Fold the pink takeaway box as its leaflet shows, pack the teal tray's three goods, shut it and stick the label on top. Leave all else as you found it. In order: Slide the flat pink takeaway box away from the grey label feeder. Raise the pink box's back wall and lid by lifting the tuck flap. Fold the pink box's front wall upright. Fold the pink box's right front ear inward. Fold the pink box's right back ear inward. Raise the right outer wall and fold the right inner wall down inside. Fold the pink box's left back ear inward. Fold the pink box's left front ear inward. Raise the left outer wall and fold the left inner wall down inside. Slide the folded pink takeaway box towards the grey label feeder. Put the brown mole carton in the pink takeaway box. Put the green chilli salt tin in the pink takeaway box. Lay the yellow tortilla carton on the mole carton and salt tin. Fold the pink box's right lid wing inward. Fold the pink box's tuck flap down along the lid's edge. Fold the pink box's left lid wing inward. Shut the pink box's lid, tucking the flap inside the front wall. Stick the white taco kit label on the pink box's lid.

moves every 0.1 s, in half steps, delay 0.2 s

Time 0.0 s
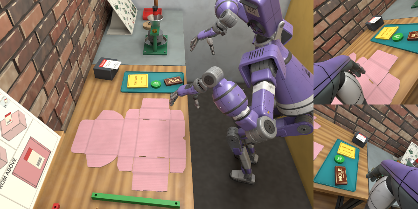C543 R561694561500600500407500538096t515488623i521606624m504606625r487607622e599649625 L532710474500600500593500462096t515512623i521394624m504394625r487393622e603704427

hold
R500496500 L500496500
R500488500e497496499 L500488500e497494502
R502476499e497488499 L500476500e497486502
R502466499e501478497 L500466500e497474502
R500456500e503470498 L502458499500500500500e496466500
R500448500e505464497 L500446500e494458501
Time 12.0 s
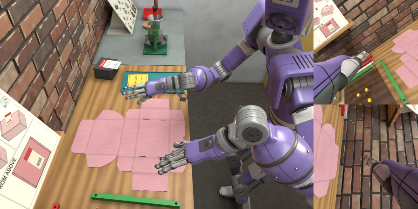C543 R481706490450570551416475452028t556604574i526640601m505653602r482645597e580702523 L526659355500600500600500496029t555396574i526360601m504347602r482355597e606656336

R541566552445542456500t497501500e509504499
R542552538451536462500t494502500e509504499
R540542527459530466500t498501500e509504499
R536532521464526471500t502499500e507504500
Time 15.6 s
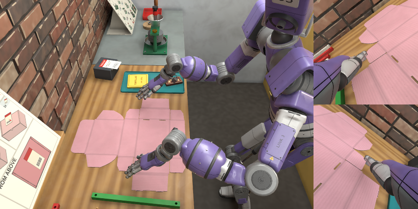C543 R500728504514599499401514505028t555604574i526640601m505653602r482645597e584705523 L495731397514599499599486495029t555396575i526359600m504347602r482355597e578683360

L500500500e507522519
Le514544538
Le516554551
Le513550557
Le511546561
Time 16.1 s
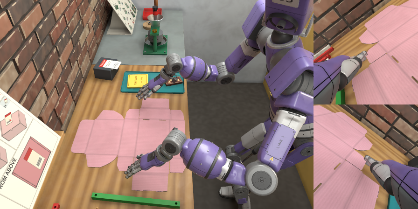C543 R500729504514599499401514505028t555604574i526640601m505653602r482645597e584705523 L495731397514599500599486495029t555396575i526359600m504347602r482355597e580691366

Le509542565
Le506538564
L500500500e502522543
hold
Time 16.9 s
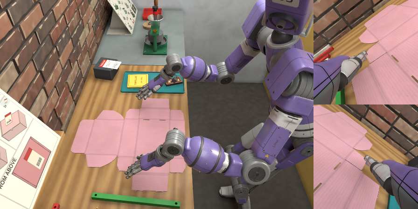C543 R500728504514599499401514505028t555604574i526640601m505653602r482645597e584704523 L495731397514599499599486495029t555396575i526359600m504347602r482355597e582700381

R504550500 L504542500i500498497
R503550501 L504542500
R502548499500500500500 L503540501
R502544499 L502536499
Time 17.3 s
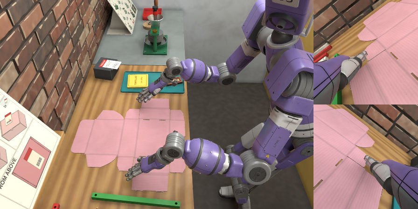C543 R500736504514599499401514505028t555604574i526640601m505653602r482645597e587706522 L495737397514599499599486496029t555396575i526359600m504347602r482355597e584702382

R502528499 L502524499
R500510500500500500500
Lm500500499
Li501497496
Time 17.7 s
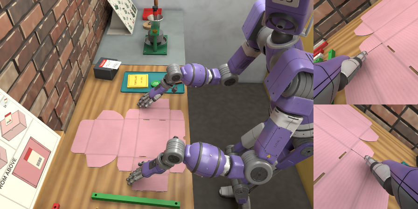C543 R500743504514599499401514505028t555604574i526640601m505654602r482645597e589706522 L495743397513599499599487495029t555396575i526359601m504346602r482355597e585702383

R503502501m499500501 L503502501m500501501
R513504502 L513502502i501497495
R527504502m499500500 L528504500i501497495
R545504501i501503496 L544504499i501497495
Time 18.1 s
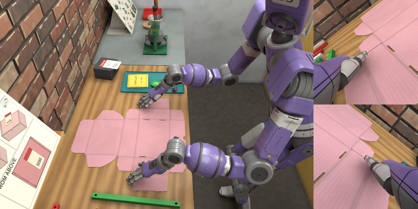C543 R501743504513599499401513505029t555604574i526641601m505655601r482645597e590707522 L496743397513599499599487496029t555396575i526359600m504346600r482355597e586703383

R559504497m500499501 L557504498i501497495m501502503
R568502497i500503496 L569502498i500497495m501503504
R572502496i500503495m500498502 L572502496i500498495
R578502498i500503495 L580502497i500498495m500503503
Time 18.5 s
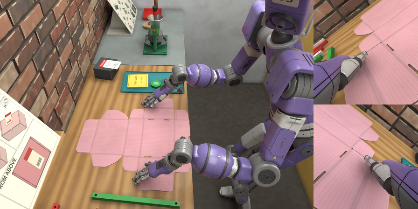C543 R512743504513599499401513504030t555604574i527642599m504656599r482645597e600709524 L507743397513599499599487496031t555396575i527357598m505345600r482355597e597705380

R582502497i501502495m500497503 L581502495i500500499
R581502495m501496505 L582502497i500501502m500504504
R580502497i500500499m501496505 L580502497i500502504
R571502497i500500501m501495505 L571502497i500501502m499504505
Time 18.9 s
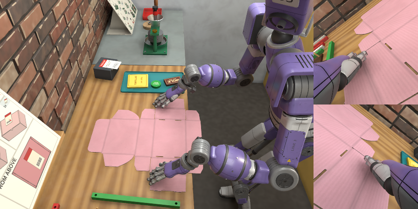C543 R526744504513599499401513505031t555604574i527644596m504655600r482645597e615710526 L521743397513599499599487495031t555396575i527355594m505345600r482355597e612705377

R557502498i500498503m500495505 L556502497
R533502497i500499501 L532502499
R513502499m500495505 L513502499
Lm500505505
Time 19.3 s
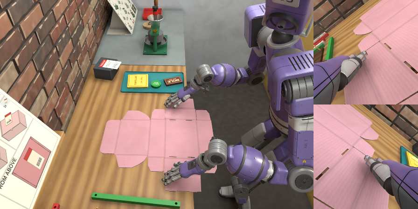C543 R539743503513599499401513504030t555604574i527643597m505654601r482645597e626709527 L534743396513599499599487495030t555396575i527357597m504346601r482355597e624703375

Rm500495506
R498498501m499495506 L503498501501502497500
R483472510 L510480505501510497500
R459446520497498499500m499496505 L523462512502520499500
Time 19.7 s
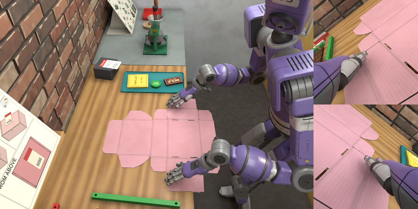C543 R539743503513599499401513504030t555604574i527643596m505653602r482645597e626709527 L535743396513599499599487495030t555396575i527357597m504346601r482355597e624703375

R421442520496498505500m500501500 L553466522503540505500m501501501
R389454513493496509500m500504496 L583486529504556507500m500497497
R371464507493496509500 L599500534505566509500e582434446
R367466508493496511500m500502497 L601502535507566508500m500497497e573426447
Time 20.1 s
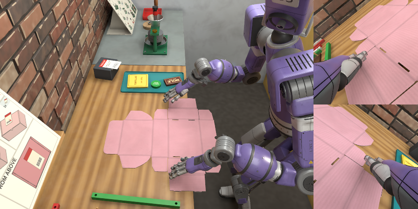C543 R528734506511599498401511503028t555604574i527643596m504651605r482645597e611709529 L542738399511599498596489475028t555396575i527357597m504350605r482355597e632696367

R371468507493496511500 L598502535507566508500e556420445
R370466508492496514500 L599504534507566508500
R370468508492496514500 L592512533504558507500
R367468508492496514500 L579520530503546505500
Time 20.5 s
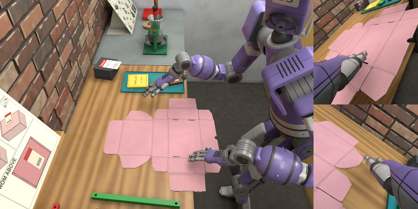C543 R498726508504600492400504499028t555604574i527643596m504651605r482645597e588705527 L565738408503600498571497429030t555396575i527357597m504346602r482355597e644680356

R369468507494496513500 L552532525504528502500
R378470506494496513500 L526540517
R414478505 L508536509
R457490502499500505500 L498528504
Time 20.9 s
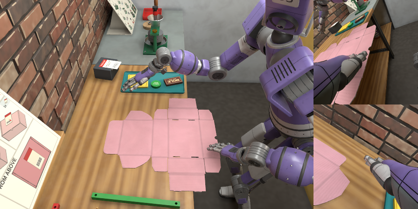C543 R474720508498599487400497496028t555604574i527643596m504651606r482645597e568694525 L576743413500600500553500415030t555396575i527357597m504346602r482355597e646674353

L496524500
R497502499499500503500 L496524500
L496514500
Lm499501501
